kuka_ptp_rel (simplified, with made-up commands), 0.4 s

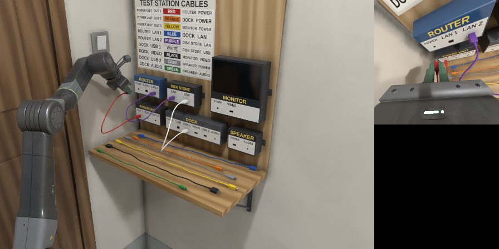R joints -33 31 38 -13 65 43, 698 284 1040, 71 22 -67, -2 -95 -33, 11. Torso joints 125. Base. Camera -201 -777 1426, 72 58 -37, 63 -78 0

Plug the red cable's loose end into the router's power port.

PTP_REL {A1 1.70, A2 3.53, A3 -5.78, A4 2.61, A5 1.29, A6 -3.09}
GRIP(0.0)
